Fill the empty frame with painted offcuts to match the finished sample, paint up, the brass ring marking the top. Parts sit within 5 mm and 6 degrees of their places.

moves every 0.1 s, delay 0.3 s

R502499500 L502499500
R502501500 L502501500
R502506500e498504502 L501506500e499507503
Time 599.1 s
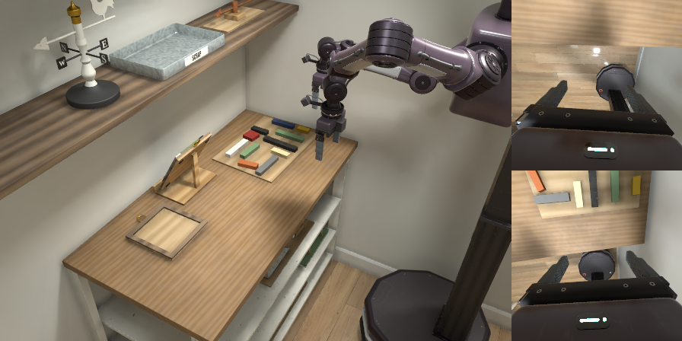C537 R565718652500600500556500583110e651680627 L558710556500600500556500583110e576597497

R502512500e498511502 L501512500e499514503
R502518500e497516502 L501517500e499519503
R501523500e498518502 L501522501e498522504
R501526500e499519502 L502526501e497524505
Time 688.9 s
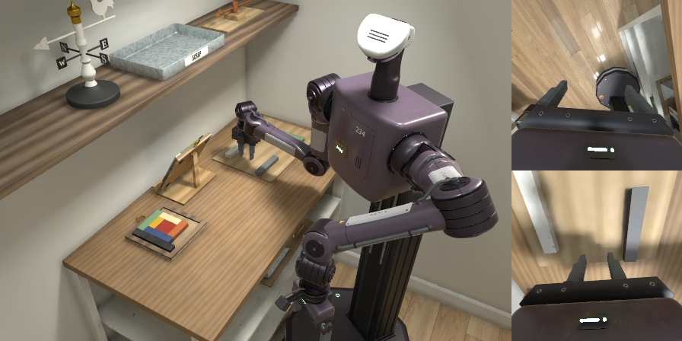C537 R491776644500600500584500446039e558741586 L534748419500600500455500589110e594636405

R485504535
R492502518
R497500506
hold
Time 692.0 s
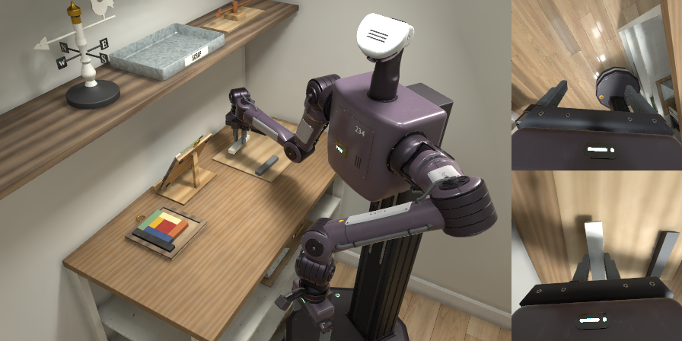C537 R485774663500600500590501456026e543737597 L534748419500600500455500589110e594636405

R503500434499474500500
R498500435499474500500
R492500436499473500500
R486500436499473500500
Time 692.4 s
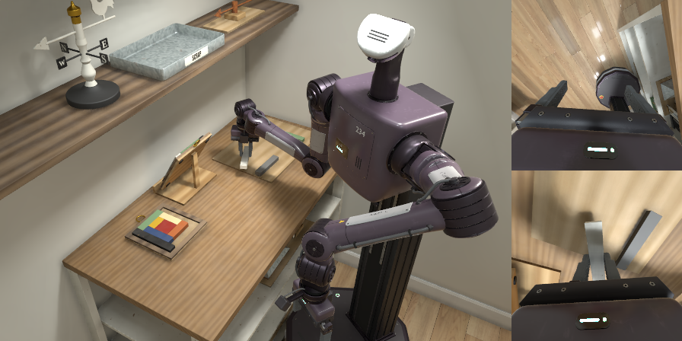C537 R491773636500600500600500494026e558741582 L534748419500600500455500589110e594636405

R481500437500473500500
R477500439500473500500
R472500441499473500500
R467500444499473501500
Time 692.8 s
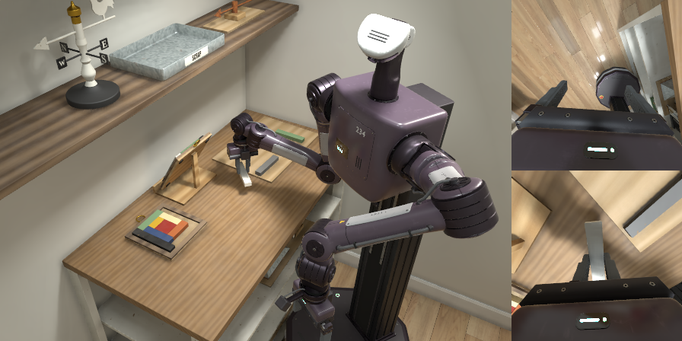C537 R487773607500600500594500533026e568741575 L534748419500600500455500589110e594636405

R462500447499474501500
R457500451499477500500
R451501456499482500500
R446502464500488501500
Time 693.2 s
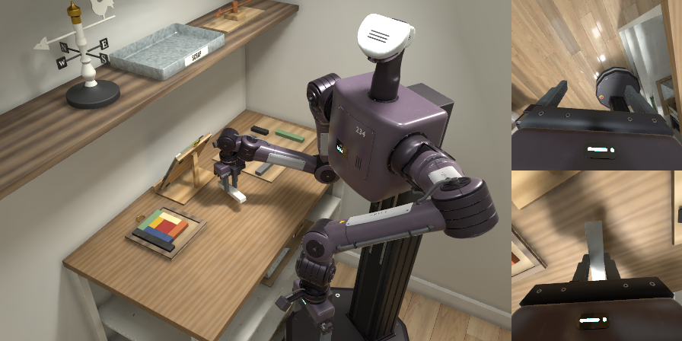C537 R475773581500600500573499568026e563741576 L534748419500600500455500589110e594636405

R441504473
R440505486
R443505501499500501500
R456504508
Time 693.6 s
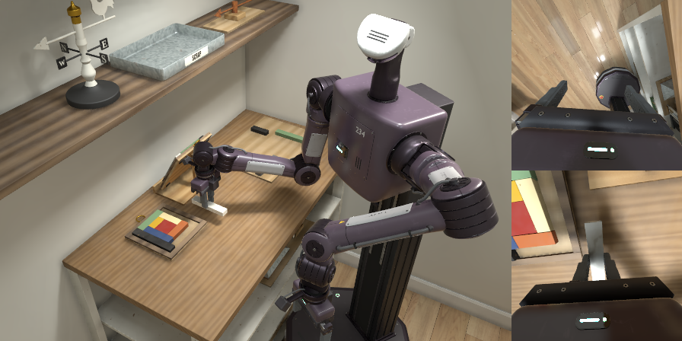C537 R455774562501600500552499585026e542740572 L534748419500600500455500589110e594636405

R474502509
R488500507
R497499504
hold
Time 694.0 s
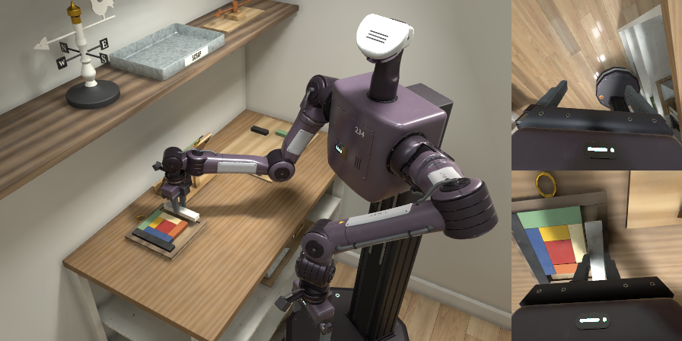C537 R431777559501600499551500586026e521733569 L534748419500600500455500590110e594636405

hold
hold
R499502501500499500500
R499504501
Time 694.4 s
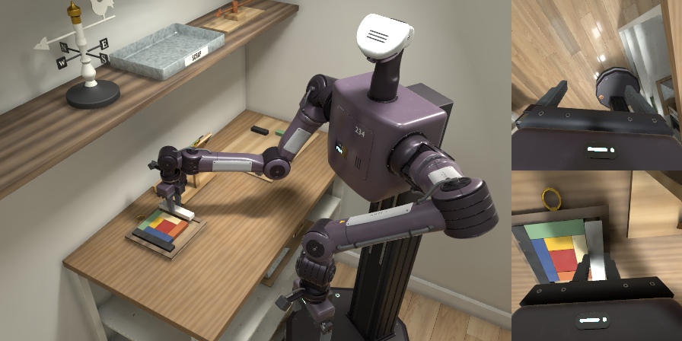C537 R429777561500600500551500586026e519732569 L534748419500600500455500589110e594636404

R500505501
R500504500
R501503500
R500501499
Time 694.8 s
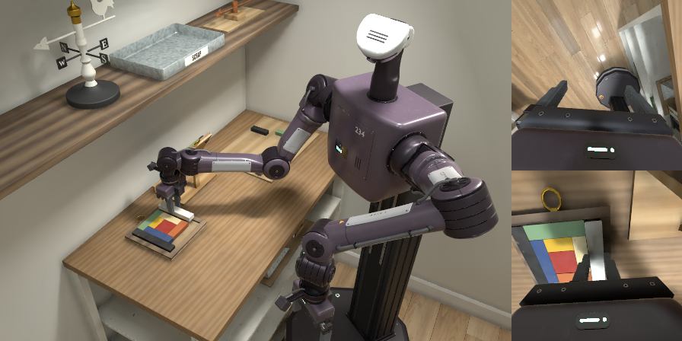C537 R428778561500600500550500586026e518731569 L534748419500600500455500589110e594636405

R500501498
hold
R501502500
R501503500
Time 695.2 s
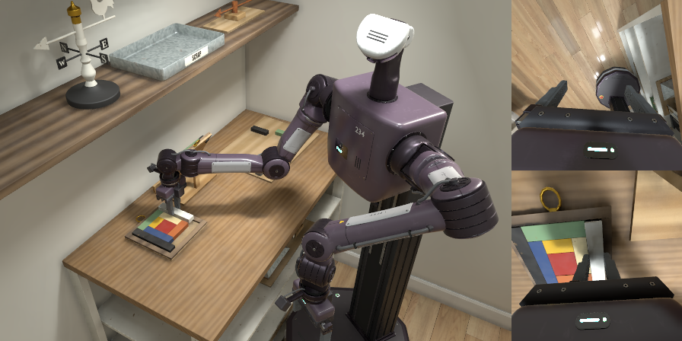C537 R427780560500600500550500586026e518731569 L534748419500600500455500589110e594636405

R501503500
R500503500
R499502501
R498500502
